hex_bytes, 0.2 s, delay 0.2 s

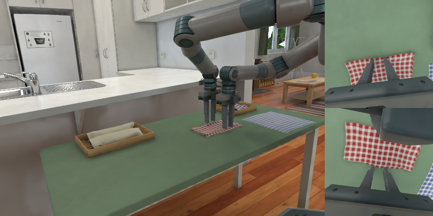R 310 380 1052, 0 100 0, 83 0 55, 32. L 243 380 1161, 0 100 0, 84 0 54, 35. Base. Camera 413, -1 25 97, 100 5 0

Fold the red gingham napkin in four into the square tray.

7FA8008298008007F2BFA8017FE82D80D7F77FFBA2800800800
